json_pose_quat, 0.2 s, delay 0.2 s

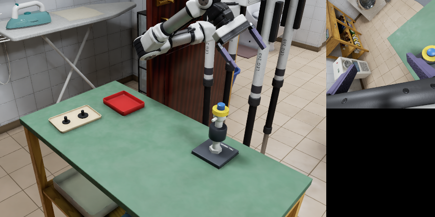R 552 293 341, -5 73 -68, 87 -31 -39, 110. Base. Camera 1482 744 732, -65 -56 -51, -66 75 2
{"arm": {"position": [0.552, 0.293, 0.341], "rotation": [0.356, -0.789, -0.468, -0.180], "gripper": 0.110}, "base": [0.000, 0.000, 0.000]}

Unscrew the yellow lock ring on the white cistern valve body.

{"arm": {"position": [0.551, 0.294, 0.341], "rotation": [0.355, -0.789, -0.468, -0.180]}, "base": [-0.010, 0.043, -0.037]}
